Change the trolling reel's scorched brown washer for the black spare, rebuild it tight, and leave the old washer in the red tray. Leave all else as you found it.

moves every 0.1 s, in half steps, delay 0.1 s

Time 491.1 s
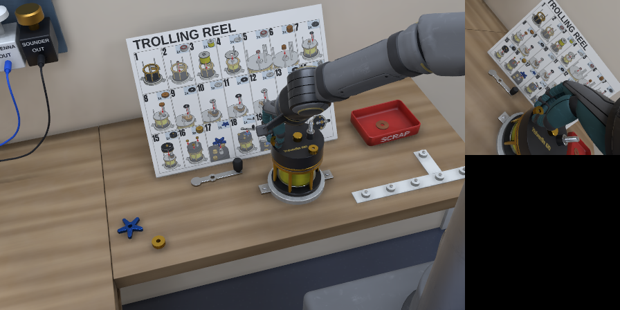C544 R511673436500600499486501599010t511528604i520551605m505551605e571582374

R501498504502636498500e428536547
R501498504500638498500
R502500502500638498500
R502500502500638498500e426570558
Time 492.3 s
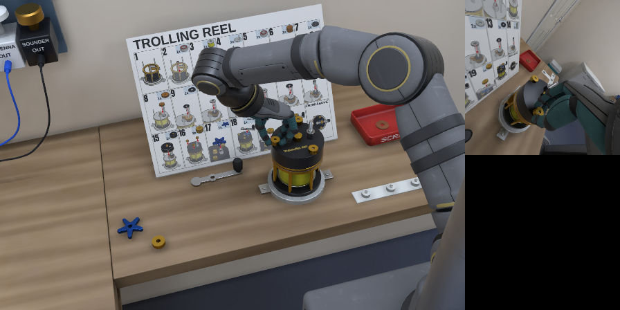C544 R511673437500600500594500534014t510525605i520550605m504551605e551598389

R502500498500358500500t500499500i500503500m500502500e573426449
R502500498500358500500t500498500i500504500m500504500
R504500497500356500500t499498500m500503500
R502500498498356500500t499498499e577454444
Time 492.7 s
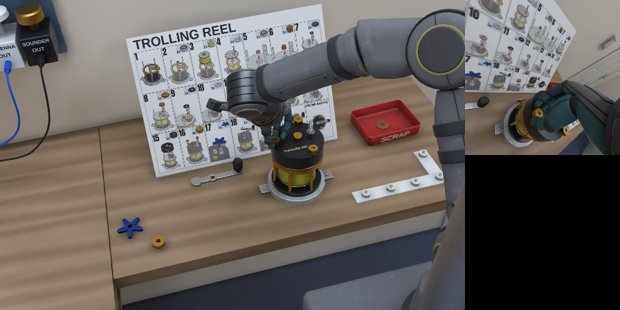C544 R511673437500600500539500592020t510522605i520554605m504555605e563586379

R501500496498358500500
R501502496498360500500i500502500e582492480
R502502498500366500500t502500500m500501500e608526518
R500500502500372502500m501501500
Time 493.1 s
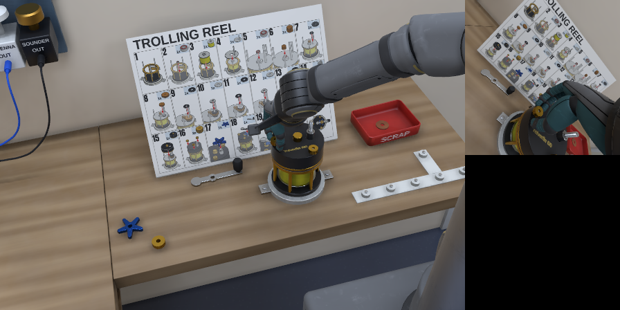C544 R511673436502600499460502592022t510521604i520556605m504555605e576583375

R501498504501376504500t502501501
R501496508501376506500m501502501
R501496508499374506500
R501496506499368504500
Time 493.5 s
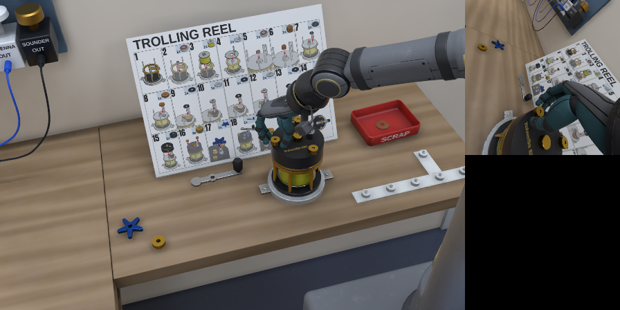C544 R511673436502600500414502551022t512522605i520556605m505556605e595597384

R500498502498362502500e493662572
R500500500498358502500
R500500500496356503500t500503500i500498500m500498500
R500500500496356503500t500506500i500495500m500495500
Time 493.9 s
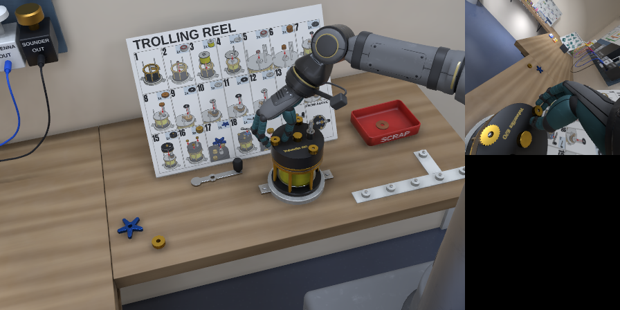C544 R511673437501600501407501464021t512522605i520556605m505557605e595628399

R500498498496362501500m500495500
R499498496498398500500t500506500i500497500m500495500
R500498498498444500500t500502499m500499499e437508512
Rt501507498i499497499m500498499
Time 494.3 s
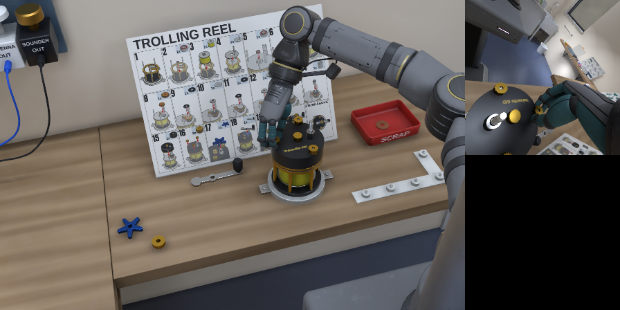C544 R511673437499600500447500415013t513527605i520553606m505552606e577631404

Rt501513495i499494498m500496497
Rt501515494i499493497m500494497
Rt501514495i499493498
R502498498500518500500t501514495i499493498m499494498
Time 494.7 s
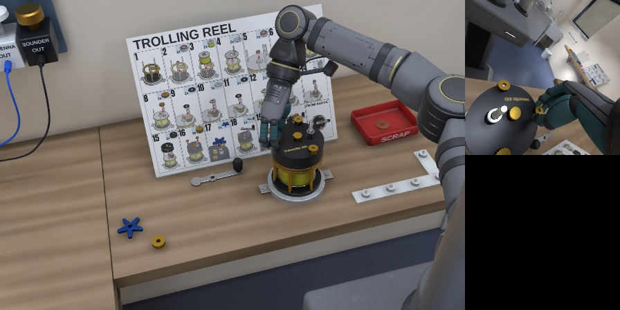C544 R511673437499600500448499414011t513528604i520552605m506552604e576632405

R502498498500560498500
R502498500500600500500e602492479
R502498500500624500500
R500498500500632502500
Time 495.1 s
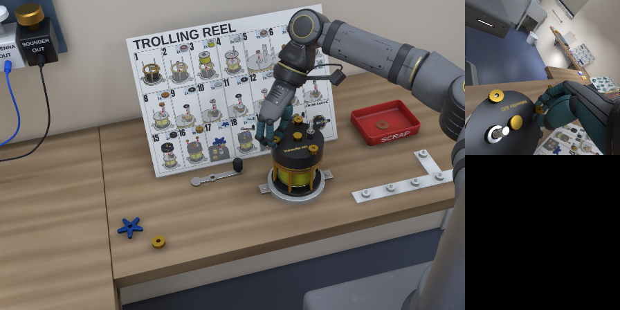C544 R511673437501600500416501446010t512529604i521552605m505551604e589630401

R500498500500634502500e599438443
R500498500500634502500
R500498500500632502500
R498498500499630504500e475336427
